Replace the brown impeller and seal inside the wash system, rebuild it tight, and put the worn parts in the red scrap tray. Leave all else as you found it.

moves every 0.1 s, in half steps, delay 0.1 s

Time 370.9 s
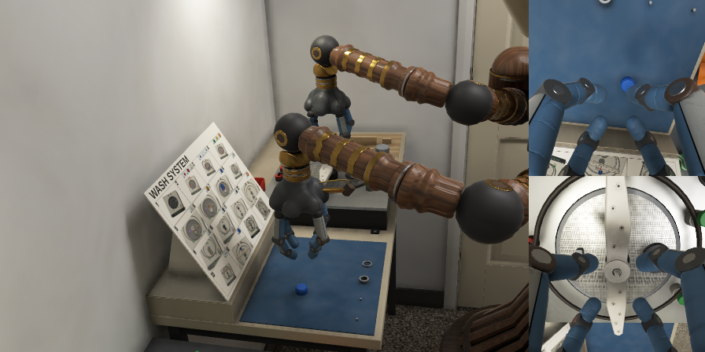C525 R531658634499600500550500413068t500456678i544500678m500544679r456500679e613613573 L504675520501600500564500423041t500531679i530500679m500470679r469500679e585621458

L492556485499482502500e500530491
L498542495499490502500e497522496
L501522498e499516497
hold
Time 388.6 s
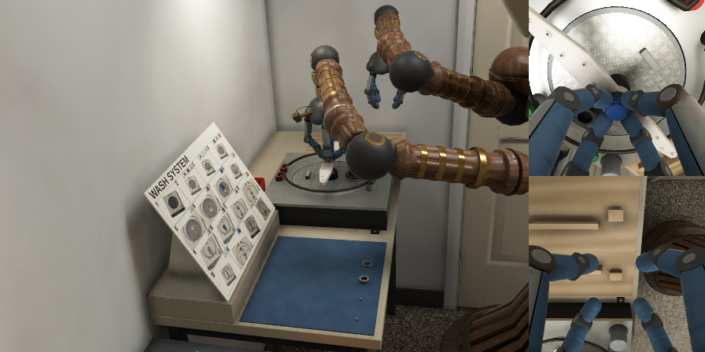C525 R589655713500600500550500413068t500456678i544500678m500544679r456500679e587601611 L531665633500600500402500520022t500520678i520500679m500479678r479500678e547626535

L502498501499592502500
L502498501500594500500e497514505
L503496499500586500500
L503496499500550500500
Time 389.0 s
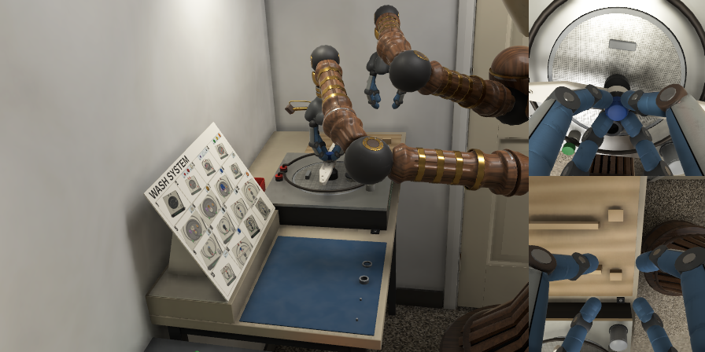C525 R589655713500600500550500413068t500456678i544500678m500544679r456500679e587601611 L531665633500600500439500579022t500520678i520499679m500479678r479500678e546629537

Li473501483m501522487
hold
hold
hold
hold
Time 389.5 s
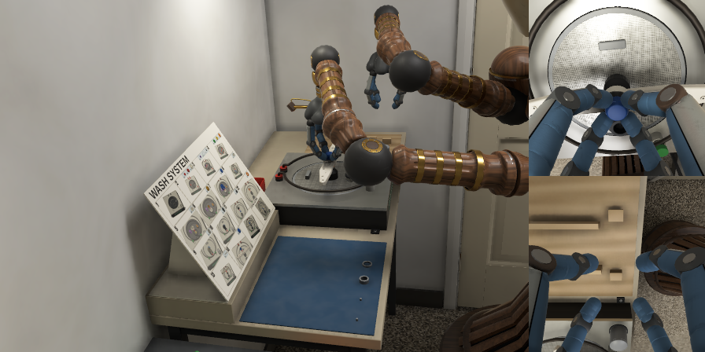C525 R589655713500600500550500413068t500456678i544500678m500544679r456500679e587601611 L531665633500600500458500591022t500520678i520500679m500479678r479500678e546630537

hold
L502494501
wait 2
L503494499502498501500t500488493i480500489m500516491r518500490e502490496
L503494499502496501500t500496498i494500497m500505497r506500497e504482493
L503494499500494500500t500501500i501500500m500499500r499500500e503486499
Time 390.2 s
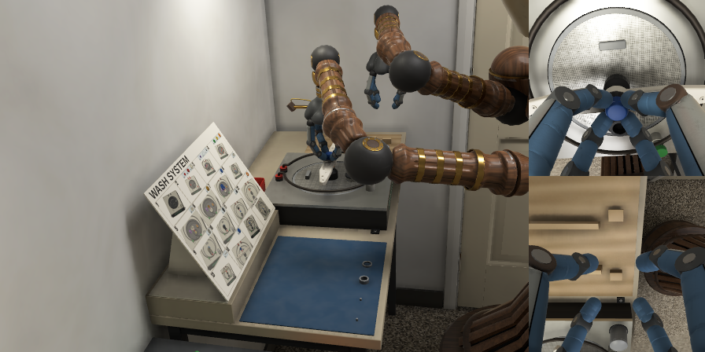C525 R589655713500600500550500413068t500456678i544500678m500544679r456500679e587601611 L531665633500600500456500590022t500521678i520500679m500479678r479500678e546629536

L502496501500492500500t500501500i501500500m500499500r499500500
L502496501500484500500t500502500i501500500m500499500r499500500
L503498499500472500500t500502499i502500499m500499499r498500499
L503498499500446500500t500506500i507500499m500494499r494500499e502492496
